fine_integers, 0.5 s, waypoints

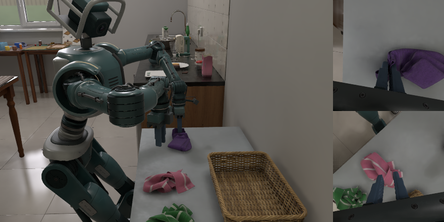R 304 -190 913, 0 0 -100, 42 91 1, 22. L 394 166 794, 3 -11 -99, 0 -99 11, 5. Base. Camera 318 -1151 1395, 1 93 -36, 100 -1 -1
30447,-19004,91260,6717,30652,85,2153,39359,16600,79445,30272,7,425,523,0,0,0

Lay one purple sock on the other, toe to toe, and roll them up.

30435,-19031,91248,6716,30649,93,2153,37914,8909,84900,33475,-4104,1740,0,5,-7,-1
